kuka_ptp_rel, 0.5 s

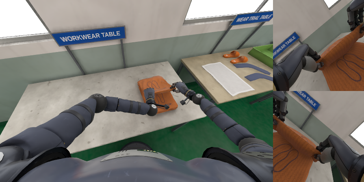R joints 11 48 -30 82 124 -13 -79, 587 -303 168, 49 25 -83, 74 38 55, 4, tips 14 32 125, 22 51 126, 4 50 127, -13 48 122, -28 49 109. L joints 53 -2 -107 76 -17 -82 109, 540 -112 167, 55 -2 -83, -83 2 -55, 3, tips 18 -33 125, 20 -53 126, 4 -50 126, -13 -47 122, -28 -49 110. Torso joints 892. Base. Head 0 55. Camera 123 0 793, 57 0 -82, 0 -100 0

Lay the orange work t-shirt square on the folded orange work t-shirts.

R: PTP_REL {A1 -8.08, A2 -1.60, A3 6.52, A4 0.95, A5 1.34, A6 -2.19, A7 -5.61}
R: GRIP(0.0)
L: PTP_REL {A1 -9.89, A2 -0.38, A3 6.30, A4 -1.17, A5 -8.73, A6 0.51, A7 -4.62}
L: GRIP(0.0)
